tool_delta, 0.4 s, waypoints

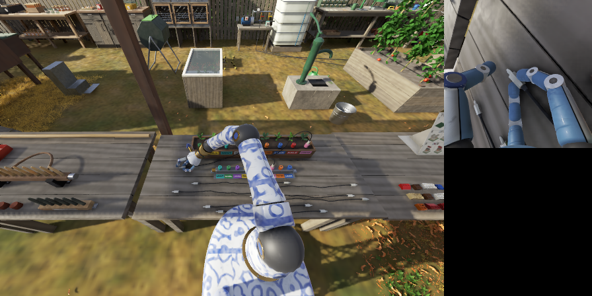R -241 814 498, -69 71 -13, 69 71 15, 31, tips 0 -46 147, 13 -1 144, -11 -1 143. Base. Head 0 51. Camera 825, 0 78 63, 100 0 0

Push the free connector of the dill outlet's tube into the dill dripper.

R500500499500500500489t500494499i483501492m517501491 B500500500 E500500
